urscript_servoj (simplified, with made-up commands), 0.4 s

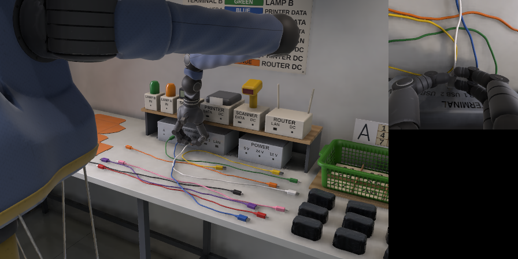R joints 85 31 -105 94 -65 -10 61, 810 -114 38, 12 9 -99, 0 100 9, 8, tips 0 -19 159, 15 10 159, -15 13 161. Torso joints 779. Base. Camera -550 -763 662, 85 39 -35, 42 -91 0
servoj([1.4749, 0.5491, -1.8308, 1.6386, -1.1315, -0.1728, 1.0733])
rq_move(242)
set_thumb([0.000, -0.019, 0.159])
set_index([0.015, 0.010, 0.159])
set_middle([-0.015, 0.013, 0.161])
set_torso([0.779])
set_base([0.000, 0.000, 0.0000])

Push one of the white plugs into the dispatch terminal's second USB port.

servoj([1.4699, 0.5450, -1.8314, 1.6237, -1.1245, -0.1755, 1.0636])
rq_move(255)
set_thumb([0.000, -0.004, 0.151])
set_index([0.015, 0.001, 0.154])
set_middle([-0.015, 0.001, 0.154])
set_base([0.000, 0.000, -0.0004])
